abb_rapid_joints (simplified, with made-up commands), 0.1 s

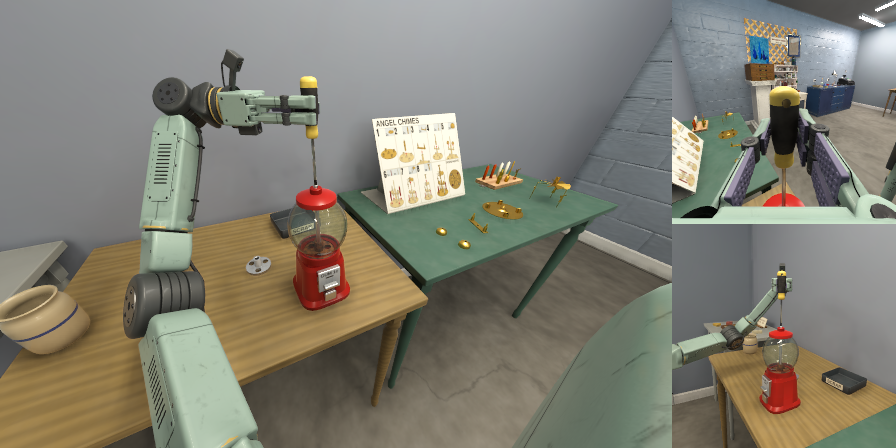R joints -11 89 32 66 33 93 40, 640 -259 472, -64 -77 -1, -77 64 0, 31. Torso joints 618. Base. Camera 230 -49 522, 70 -46 -55, -55 -83 0
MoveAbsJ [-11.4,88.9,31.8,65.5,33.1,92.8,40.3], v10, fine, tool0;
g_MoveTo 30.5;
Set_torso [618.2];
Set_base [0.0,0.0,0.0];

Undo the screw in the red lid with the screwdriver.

MoveAbsJ [-17.3,86.2,32.7,76.3,37.9,82.8,35.9], v500, fine, tool0;
g_MoveTo 18.5;
